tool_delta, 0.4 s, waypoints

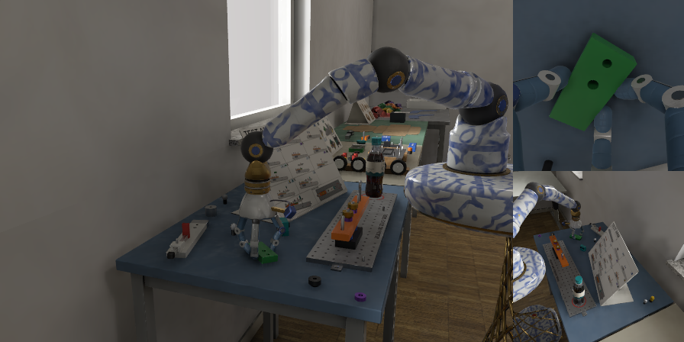R -3 429 961, -1 100 0, -91 0 -40, 37, tips 0 -36 146, 16 15 143, -16 15 143. Base. Camera 445, 0 24 97, 100 2 0

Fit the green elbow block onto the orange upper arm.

R494465450500500501485t500517495i499487498m501488498 B500500500
